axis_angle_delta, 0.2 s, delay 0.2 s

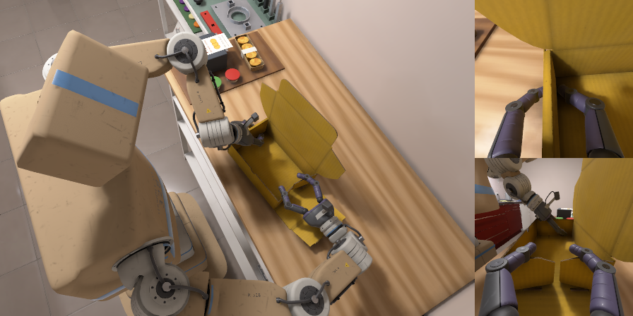R 458 -156 75, -13 99 -7, 99 13 0, 54, tips 0 -37 146, 0 33 146. L 476 65 23, 72 12 -68, 12 -99 -5, 12, tips 0 14 146, 0 -14 146. Base. Camera 103 -357 936, 26 36 -90, 88 -48 6

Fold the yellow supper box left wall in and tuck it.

right position: -0.1 0.0 -1.0; rotation: 0.41 -0.79 -0.45 0.5; gripper: 5.6; thumb: 0.0 0.0 0.0; index: 0.0 0.1 0.0
left position: 0.2 0.3 -1.8; rotation: 0.22 -0.97 0.12 3.1; gripper: 1.1; thumb: 0.0 0.0 0.0; index: 0.0 0.2 0.0
base: 0.0 0.0 0.0
